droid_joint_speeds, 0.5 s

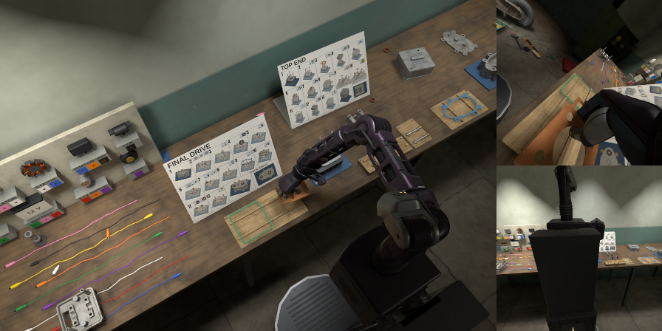R joints 91 19 -148 84 8 17 66, 464 -43 95, 3 -1 -100, -1 100 -1, 5, tips 12 30 103, 17 48 105, 3 49 104, -11 47 102, -23 46 92. Torso joints 795. Base. Camera 8 327 1407, 43 -20 -88, -51 -86 -5

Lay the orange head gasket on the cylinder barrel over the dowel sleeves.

[0.44, 0.45, 0.06, 0.16, -0.83, 0.41, 0.54, 1.00, 0.000, 0.006, 0.000, 0.000, -0.002, 0.000, 0.000, -0.002, 0.000, 0.001, -0.002, -0.002, 0.000, 0.000, 0.000, 0.000, 0.000, 0.000, 0.000]
